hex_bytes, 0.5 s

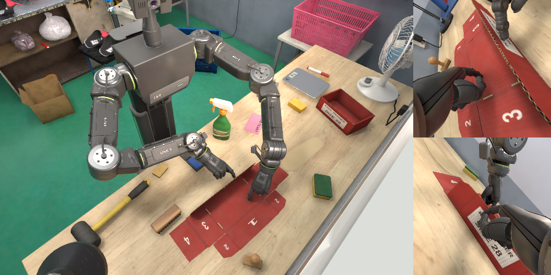R 61 867 488, 15 99 -8, 87 -17 -46, 0, tips 28 65 80, 24 92 102, 5 34 54, -8 32 50, -18 31 46. L 210 900 438, 21 98 6, 56 -17 81, 0, tips 27 -66 79, 25 -93 102, 4 -34 54, -8 -32 50, -18 -32 46. Base. Camera 919, 0 79 61, 100 0 0

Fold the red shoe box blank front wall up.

77B90C8DC800800800FEE8008008007FC8027FD8008008008008008008008008008058017FA800800800FFF8008008007F0813803800800800800800800800800800800800800
